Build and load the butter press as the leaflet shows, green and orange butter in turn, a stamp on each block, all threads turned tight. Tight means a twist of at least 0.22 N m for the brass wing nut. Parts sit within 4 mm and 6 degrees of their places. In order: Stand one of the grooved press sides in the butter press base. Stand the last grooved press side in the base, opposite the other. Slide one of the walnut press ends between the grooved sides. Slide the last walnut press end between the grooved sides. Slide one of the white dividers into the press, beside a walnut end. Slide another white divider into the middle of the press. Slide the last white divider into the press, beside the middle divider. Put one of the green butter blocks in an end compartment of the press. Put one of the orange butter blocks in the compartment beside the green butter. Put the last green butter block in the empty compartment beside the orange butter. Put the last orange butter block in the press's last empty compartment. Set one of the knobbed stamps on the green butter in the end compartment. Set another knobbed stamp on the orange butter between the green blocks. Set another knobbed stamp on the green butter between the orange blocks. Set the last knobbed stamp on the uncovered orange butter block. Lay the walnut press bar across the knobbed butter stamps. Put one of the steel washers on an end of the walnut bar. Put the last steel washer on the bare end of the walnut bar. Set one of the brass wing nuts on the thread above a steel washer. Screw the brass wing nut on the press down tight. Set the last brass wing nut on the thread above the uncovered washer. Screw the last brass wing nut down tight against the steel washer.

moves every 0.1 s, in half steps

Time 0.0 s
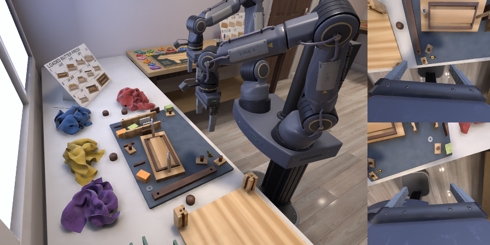C535 R517607503500600500471500596110e582523538 L524615418500600500471500596110e593526396

R502498500 L502498500
B504502506
B515506521
B529511538
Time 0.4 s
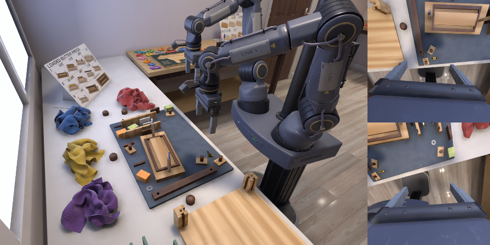C535 R513607496500600499467501594110e578523535 L523614412500600499467500595110e592526393

B538515550
B539516553
B535515547
B525510533
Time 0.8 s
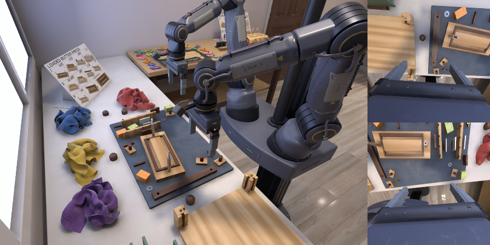C535 R496607468500600500454500589110e556523517 L518615385500600500454500589110e591526378

B511504516
hold
hold
hold
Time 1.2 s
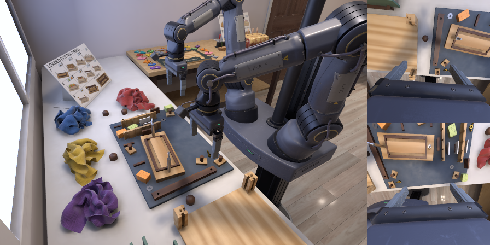C535 R496607466500600499452500588110e553523514 L519614384500600500453500588110e592526376

R497502495
hold
hold
L504498501
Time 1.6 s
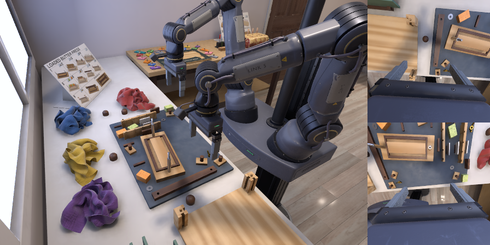C535 R495607465500600500453500588110e552523513 L519615384500600500453500588110e591526376

hold
hold
R491502504500500500460
R477510509500500500460
R462542514500500500460
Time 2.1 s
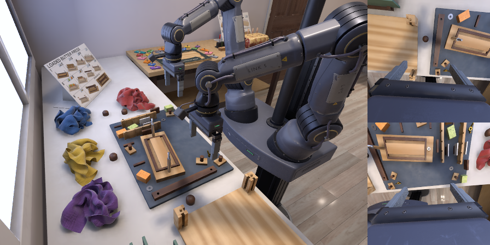C535 R493608466500600500453500588110e550523512 L519615384500600500453500588110e591526376

R453576518
R448592519
R450594519500498502460
R452592519500498502460
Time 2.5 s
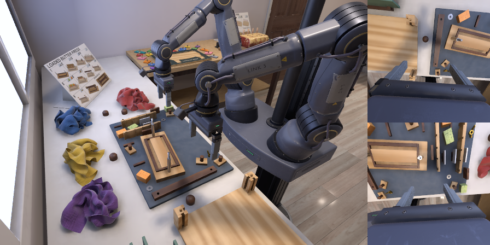C535 R481627470501600500452501588067e537525504 L519615384500600500453500588110e591526376

R450594519500500502460
R451592517500500502471
R457590517
R469574511
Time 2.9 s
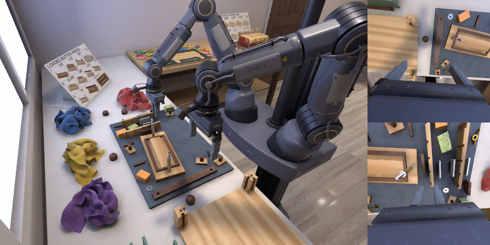C535 R471648474501600500452501588024e520533497 L519615384500600500453500588110e591526376

R484548506
R495524503
hold
hold
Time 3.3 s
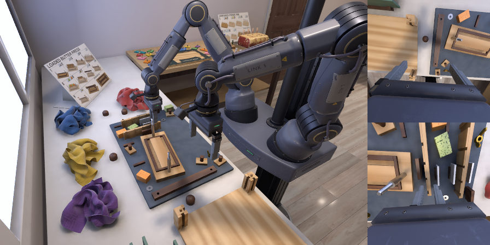C535 R468655475500600500452500588024e516537496 L519615384500600500453500588110e591526376

R502498500500498500500
R502498500
hold
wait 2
R502496499
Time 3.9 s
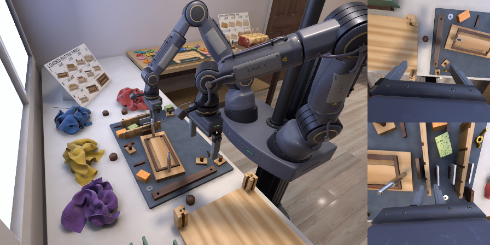C535 R468655475500600500451500587024e516537496 L519615384500600500453500588110e591526376

hold
hold
hold
R502518500
R502536499
